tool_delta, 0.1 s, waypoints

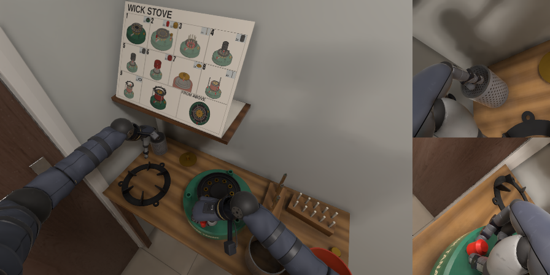R -10 682 258, -2 99 10, -97 -4 22, 4, tips 15 33 124, 16 60 124, 7 45 62, -10 43 55, -22 42 50. L -237 638 566, 0 100 0, -22 0 -98, 94, tips 15 8 124, 24 -102 126, 6 -102 126, -10 -40 66, -22 -39 60. Base. Camera 771, 0 72 69, 100 0 0

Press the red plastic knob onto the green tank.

R498499500501500500496t504526490i505476489m500500500r500499500l501499500 L500498500500500500499t500500500i500500500m500499500r500500500l500500500 B500500500
